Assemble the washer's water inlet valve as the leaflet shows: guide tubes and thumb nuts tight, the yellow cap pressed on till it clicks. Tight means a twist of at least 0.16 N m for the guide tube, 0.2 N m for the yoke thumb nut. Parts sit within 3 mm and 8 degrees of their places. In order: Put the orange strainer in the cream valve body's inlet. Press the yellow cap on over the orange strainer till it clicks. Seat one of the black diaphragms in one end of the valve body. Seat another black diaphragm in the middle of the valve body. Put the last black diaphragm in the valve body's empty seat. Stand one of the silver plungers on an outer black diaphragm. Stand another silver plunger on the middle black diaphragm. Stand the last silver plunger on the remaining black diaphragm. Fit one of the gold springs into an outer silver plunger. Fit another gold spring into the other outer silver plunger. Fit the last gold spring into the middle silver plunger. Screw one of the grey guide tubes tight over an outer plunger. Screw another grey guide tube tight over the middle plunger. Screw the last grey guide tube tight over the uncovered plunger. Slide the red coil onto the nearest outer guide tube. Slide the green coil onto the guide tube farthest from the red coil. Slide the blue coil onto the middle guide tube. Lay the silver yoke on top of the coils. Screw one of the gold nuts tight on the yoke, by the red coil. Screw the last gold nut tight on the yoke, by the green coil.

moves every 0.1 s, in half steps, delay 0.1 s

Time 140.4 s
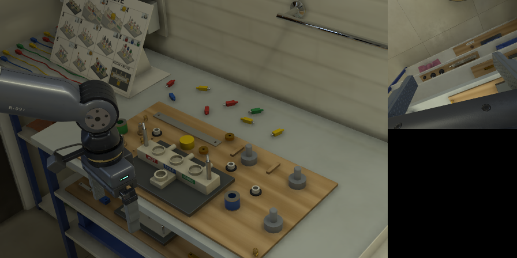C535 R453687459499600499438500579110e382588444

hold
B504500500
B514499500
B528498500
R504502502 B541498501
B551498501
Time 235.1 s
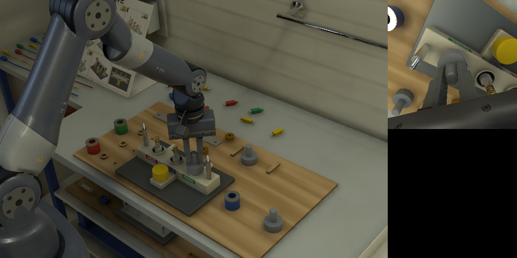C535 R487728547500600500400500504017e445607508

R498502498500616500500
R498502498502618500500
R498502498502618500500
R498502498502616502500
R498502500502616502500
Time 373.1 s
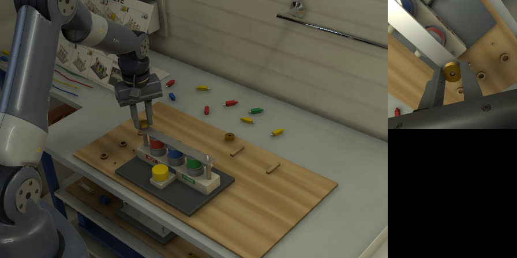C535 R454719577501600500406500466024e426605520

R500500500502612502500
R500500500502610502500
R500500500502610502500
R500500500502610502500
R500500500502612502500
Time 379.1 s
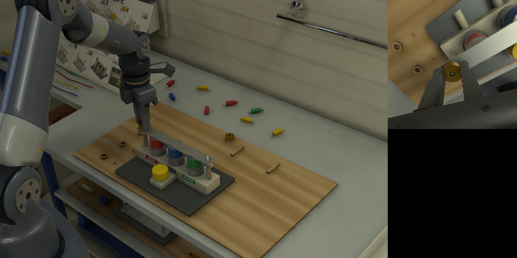C535 R454720577500600500548500412024e427605520

R500498498500606500500
R500498498500610500500
R500498498500610502500
R500498498502610502500
R500498500502612502500
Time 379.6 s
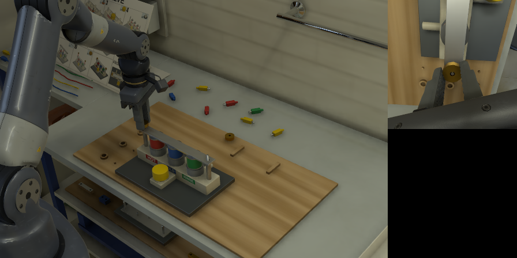C535 R454720577500600500453500412024e427605520

R500498500502612502500
R500498500502610502500
R500498500502612502500
R500498500502612502500
R500498500502612502500
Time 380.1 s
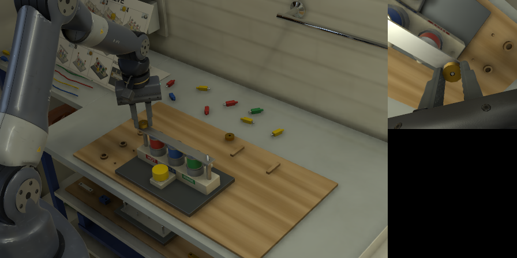C535 R454720577500600500401500488024e426605520

R500498500502612502500
R500498500502610502500
R500498500502610502500
R500498500502610502500
R500498500502610502500
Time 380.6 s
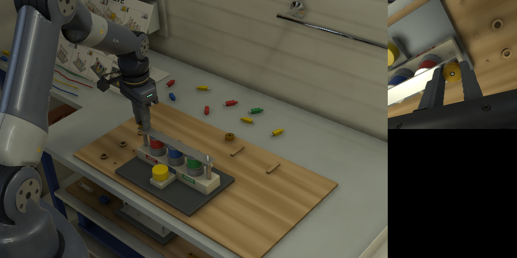C535 R454720577501600499441501581024e426605520

R500498498504612502500
R500498498504610502500
R500498498502612502500
R500498498502612502500
R500498498502612502500
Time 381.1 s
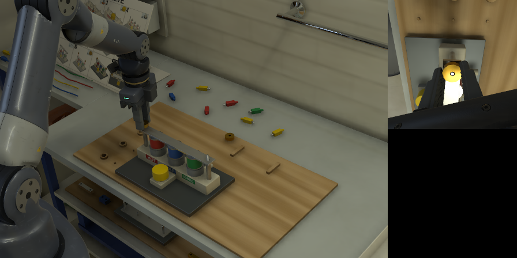C535 R454720577500600499550500587024e427605520

R500498498502612500500
R500498498502610500500
R500498498502610502500
R500498498502608502500
R500498498500576500500
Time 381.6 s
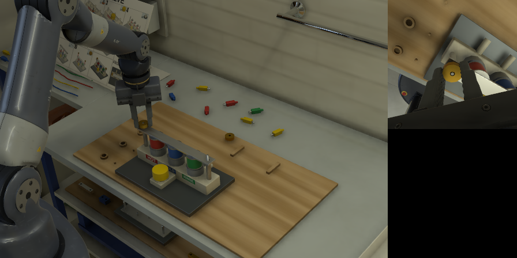C535 R454720577500600500600500510024e427605520

hold
R500498498500504500500
hold
R500498498500500500510
hold
hold
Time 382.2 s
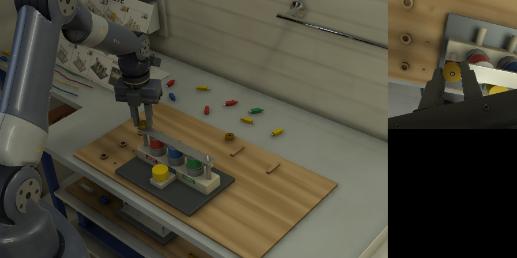C535 R454720577500600500597500476024e427605520

hold
R500500498500498500500
R500500498500462500500
R500498498500418500500
R500498498500396500500
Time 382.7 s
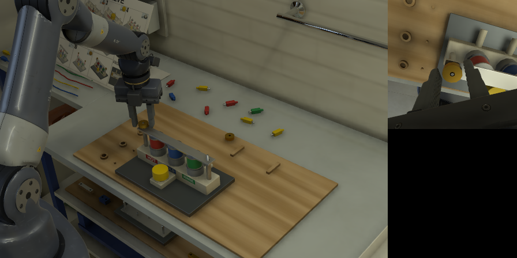C535 R454720577500600500599500488034e427605520

R500498498500388498500
R500498498500388498500
R498498498500388500500
R500500498500390500500
R500500496500390500500
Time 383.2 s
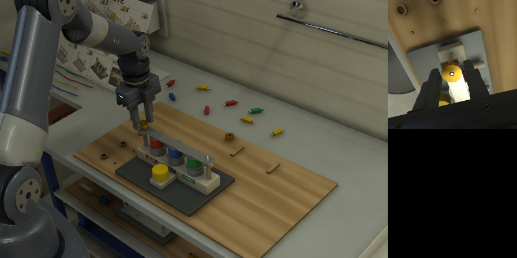C535 R454720577500600500561500579034e427605520

R500498496500390498500
R500498498500390498500
R500498498500390500500
R500498498500392500500
R500498498500388498500
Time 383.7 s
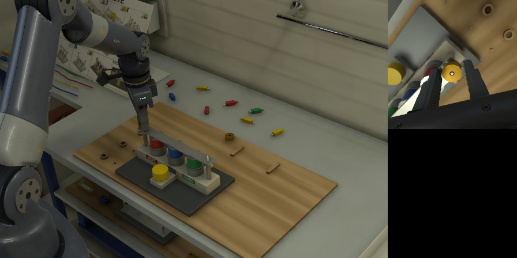C535 R454720577500600500461500592034e427605520

R498498498500388498500
R500498498500390500500
R500500498500392500500
R500500498500390498500
R500498498500388498500
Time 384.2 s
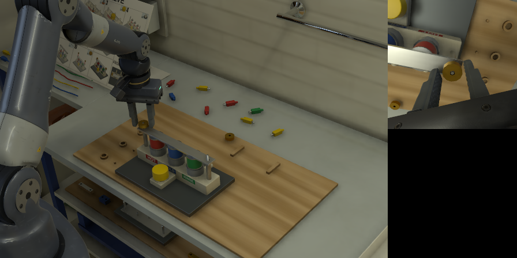C535 R454720577500600500401500512034e427605520

R500498498500388498500
R500498498500390498500
R500498498500388500500
R500498498500390500500
R500500496500390498500
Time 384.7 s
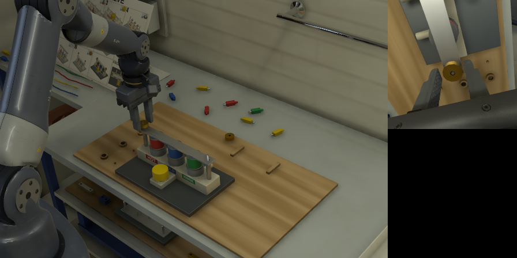C535 R454720577500600500441500419034e427605520

R498498496500390498500
R500498498500390498500
R500498498500392500500
R500498498500426500500
R500498498502472500500
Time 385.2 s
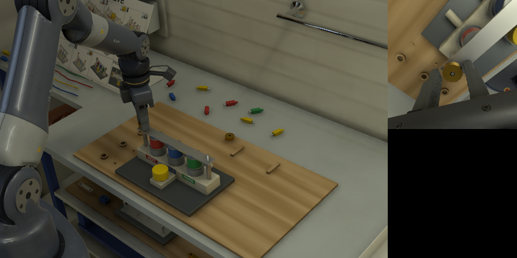C535 R454720577500600500541500409034e427605520

hold
R500500498500500500500
R500500498500500500466
hold
hold
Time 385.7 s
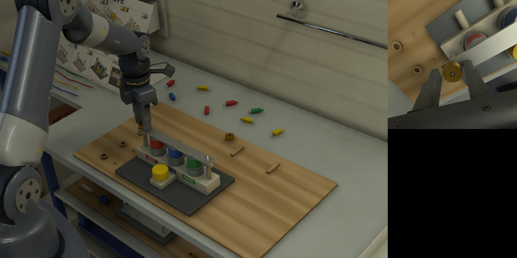C535 R454720577500600500552500415034e427605520

hold
R500498498500504500500
R500498498500536500500
R500498498500578500500
R500498498500600500500
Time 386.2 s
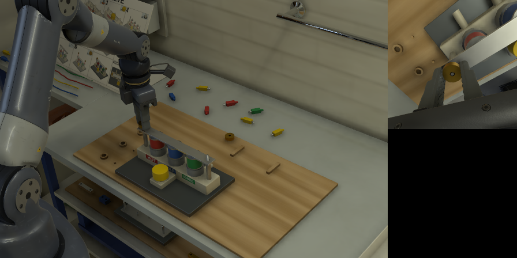C535 R454720577500600500548500412024e427605520

R500498498500606502500
R500498498500606502500
R500498498500608502500
R500498498502606502500
R500498500502604502500
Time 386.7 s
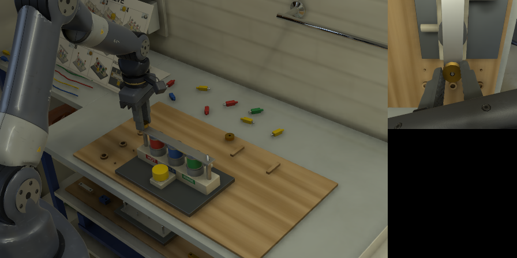C535 R454720577500600500456500410024e427605520

R500498500502606502500
R500498500502608502500
R500498500502608502500
R500498500502606502500
R500498500502606502500
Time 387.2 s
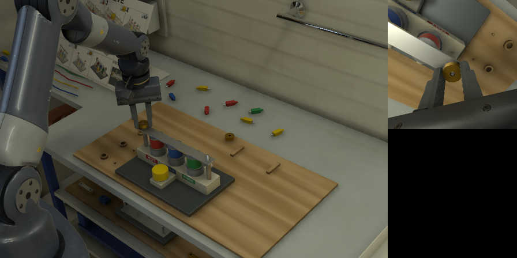C535 R454720577501600500401501490024e427605520

R500498500502606502500
R500498500502606502500
R500498500502606502500
R500498500502606502500
R500498500504608502500
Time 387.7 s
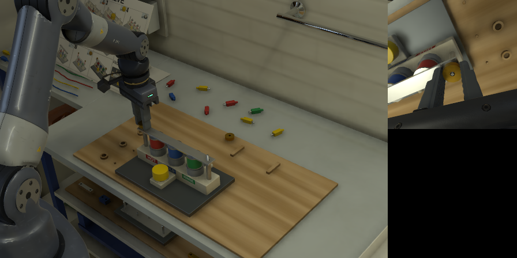C535 R454720577501600499446501584024e426606520

R500498498504608502500
R500498498504606502500
R500498498502586502500
R500498498502564500500
R500498498502554500500
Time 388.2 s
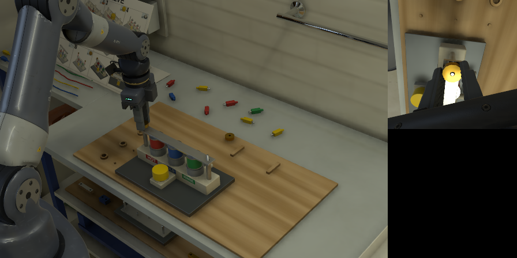C535 R454720577500600499539500592024e427606520

R500498498502552500500
R500498498502552500500
R500498498502550500500
R500498498502534500500
hold
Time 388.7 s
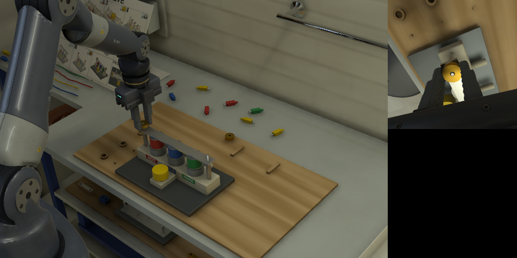C535 R454720577500600500578500563024e427606520

hold
R500498498500512500500
R500498498500522500500
R500498498500518500500
hold
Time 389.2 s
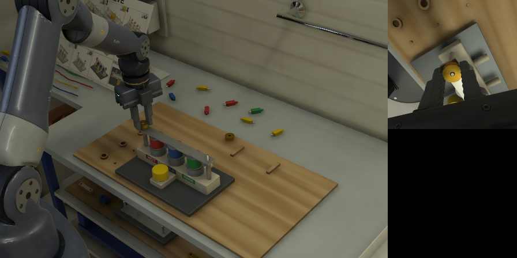C535 R454720577500600500585500552024e427606520

hold
R500498498502502500510
hold
hold
hold
hold
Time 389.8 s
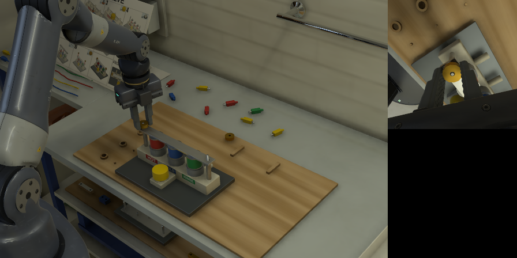C535 R454720577500600500587500550024e427605520

hold
hold
hold
R500490498
R502480498500498500500
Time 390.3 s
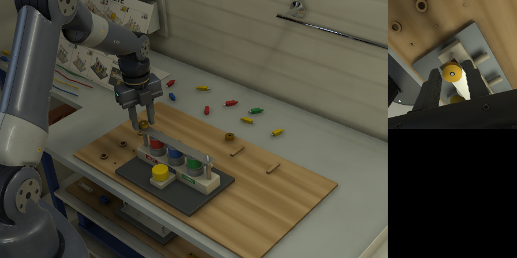C535 R454720577500600500587500550034e427605520

R514470503500488500500
R532464508500474500500
R551476513500458500500
R565494518500444500508
R573516520500438498500
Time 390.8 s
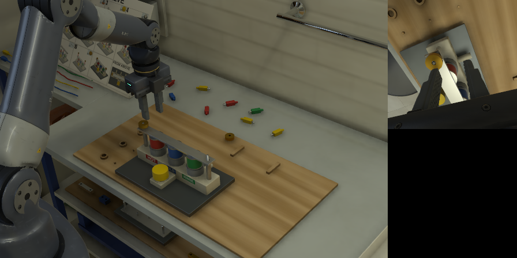C535 R463713579500600500572500569034e429605519

R579532520500434498500
R585542523500428498500
R589546525500424498500
R593548525500422498500
R591548523500422498500
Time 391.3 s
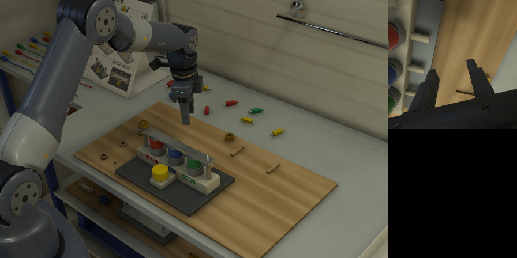C535 R483722586500600500520500598042e442619527

R593548525502420498500
R587548525502424498500
R571548518500438498500
R551546513500454498500
R526528505500476500500
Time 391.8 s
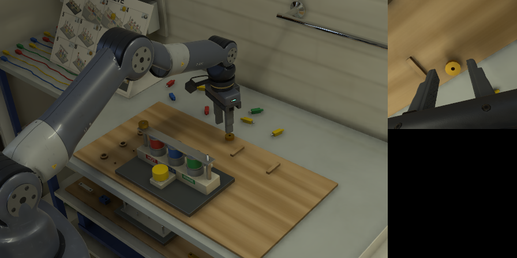C535 R507736593500600500452500588042e457644533

hold
R500498500502500498500
hold
hold
R500516498500514500495
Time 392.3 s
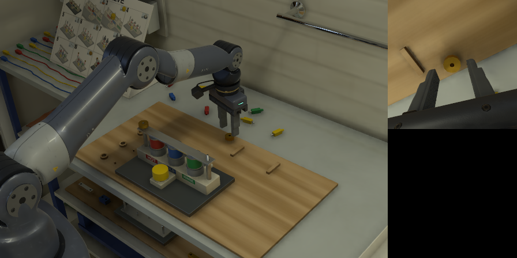C535 R510740594500600500443500582042e459650534

R500534498500524500500
R500532498500518500500
R500516498
hold
hold
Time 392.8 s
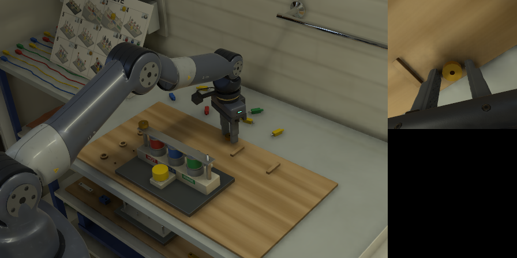C535 R511746594500600500454500589037e459654535

R498498498500500500463
hold
hold
hold
hold
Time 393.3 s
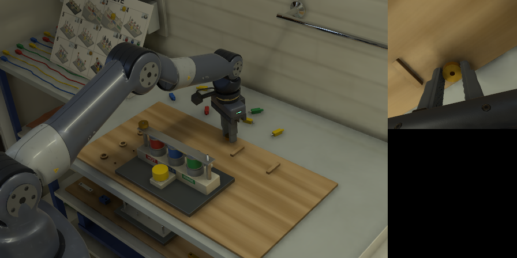C535 R510746594500600500454500589025e459654535

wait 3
R500486498
R498472496500498500500
R495454482500484500500
R490440461500468500500
R483436439500448500500
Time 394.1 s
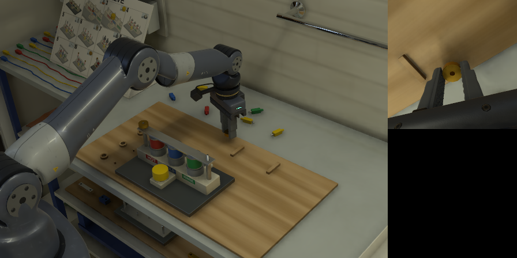C535 R510741592500600500449500586025e459649534

R478444421500434500500
R477446415500428500500
R477446413498426500500
R477446413498426500500
R477448415498426500500
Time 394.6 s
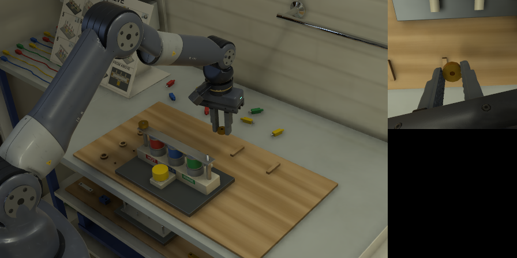C535 R504725572500600501409500541025e454623521

R477448415498426500500
R477448415498426500500
R477448415500426500500
R478452419500430498500
R484472433498444498500
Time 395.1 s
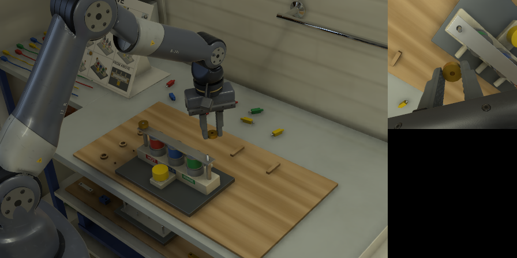C535 R498711549500600501404500472025e445605504

R489492453498460500500
R493500478498478502500
R498498494500494500500
hold
hold
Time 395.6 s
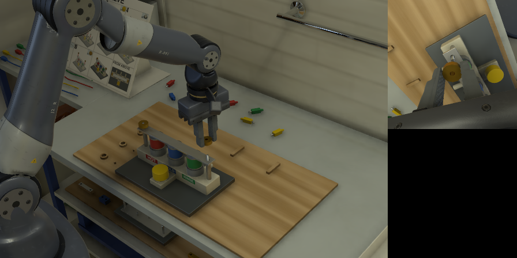C535 R495708538500600500418500443025e441600498

R498516500
R496532500
R498532500
R498526500
R498522498
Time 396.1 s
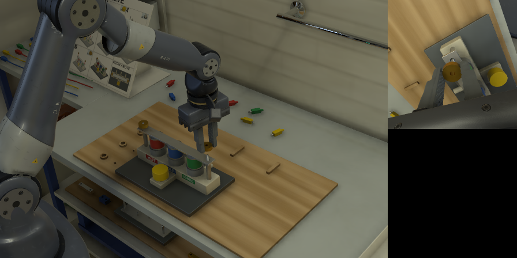C535 R495713539500600500418500443025e443601499

R500518498
R500514498
R498514498
R498508498
hold
